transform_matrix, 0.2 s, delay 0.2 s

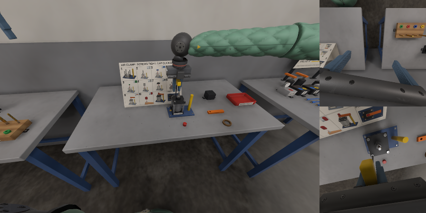R 650 -26 202, 0 0 -100, 21 -98 0, 17. L 546 656 448, 0 0 -100, 0 100 0, 110. Base. Camera 144 13 503, 76 8 -65, 10 -99 0
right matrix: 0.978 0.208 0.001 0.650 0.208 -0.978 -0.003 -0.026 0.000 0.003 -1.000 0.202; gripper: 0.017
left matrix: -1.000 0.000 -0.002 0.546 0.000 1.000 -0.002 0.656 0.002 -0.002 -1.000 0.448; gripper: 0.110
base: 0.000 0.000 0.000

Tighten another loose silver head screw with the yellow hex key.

right matrix: 0.440 0.898 0.002 0.651 0.898 -0.440 -0.002 -0.027 -0.001 0.003 -1.000 0.202; gripper: 0.001
left matrix: -1.000 0.000 -0.001 0.546 0.000 1.000 -0.001 0.655 0.001 -0.001 -1.000 0.448
